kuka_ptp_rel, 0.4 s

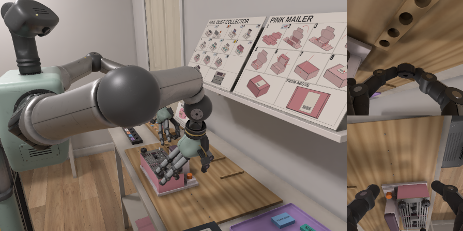R joints 129 60 -125 119 -68 24 -31, 463 -267 174, 1 25 -97, -100 1 0, 75, tips 0 -47 145, 23 102 129, 0 46 147, -23 102 129. L joints 106 53 -119 105 -39 8 -3, 600 185 97, 29 -45 -84, 84 55 -1, 19, tips 0 20 145, 23 -82 143, 0 -16 146, -23 -81 144. Torso joints 663. Base. Camera 145 -936 614, 35 88 -32, 92 -39 -4

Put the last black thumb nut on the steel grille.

R: GRIP(75.8)
L: PTP_REL {A1 2.79, A2 -5.21, A3 -0.94, A4 -1.69, A5 -4.47, A6 17.77, A7 -23.09}
L: GRIP(3.8)
L: SET_thumb({thumb_x 0.0, thumb_y 1.4, thumb_z 0.0})
L: SET_index({index_x 0.0, index_y 4.4, index_z 1.4})
L: SET_ring({ring_x 0.0, ring_y 3.6, ring_z 1.0})
